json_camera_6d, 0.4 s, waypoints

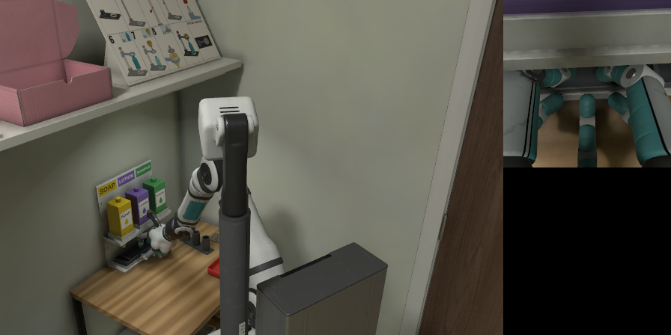R -371 292 1668, -60 44 66, 79 46 41, 34, tips 0 -32 147, 27 -8 149, 19 26 147, -6 9 146, -33 -12 145. Camera 1802, 2 -90 -43
{"arm": {"position": [-0.371, 0.292, 1.668], "rotation": [0.123, -0.772, 0.623, 0.787, 0.459, 0.413], "gripper": 0.034, "thumb": [0.000, -0.032, 0.147], "index": [0.027, -0.008, 0.149], "middle": [0.019, 0.026, 0.147], "ring": [-0.006, 0.009, 0.146], "little": [-0.033, -0.012, 0.145]}}

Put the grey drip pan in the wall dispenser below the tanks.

{"arm": {"position": [-0.371, 0.292, 1.668], "rotation": [0.125, -0.773, 0.622, 0.788, 0.458, 0.412], "gripper": 0.034, "thumb": [0.000, -0.031, 0.147], "index": [0.025, -0.007, 0.150], "middle": [0.019, 0.027, 0.147], "ring": [-0.006, 0.009, 0.146], "little": [-0.026, -0.006, 0.147]}}
